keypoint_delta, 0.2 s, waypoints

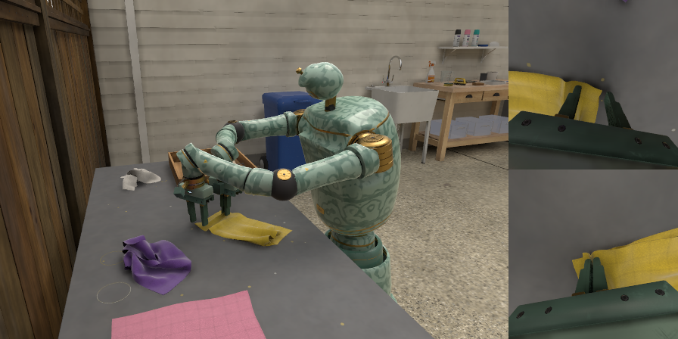R -100 548 1121, -1 100 -3, 82 -1 -57, 3. L -179 536 1034, 6 100 0, -81 5 58, 42. Base. Camera 563, 0 33 94, 100 0 0

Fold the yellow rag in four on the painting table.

R500504500497499503504499498 L500506500499499500499500500 B500500500
